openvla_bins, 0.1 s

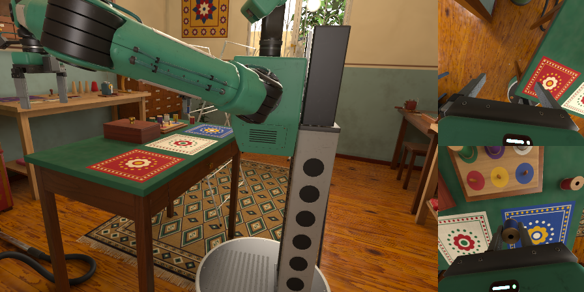R -182 -204 1470, -4 96 29, 37 -26 89, 32. L -461 -120 691, -4 95 30, 21 -28 94, 110. Base. Camera 1148, 4 -95 -29

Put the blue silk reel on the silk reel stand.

118 124 139 128 128 128 60 128 128 128 128 128 128 255 128 128 128
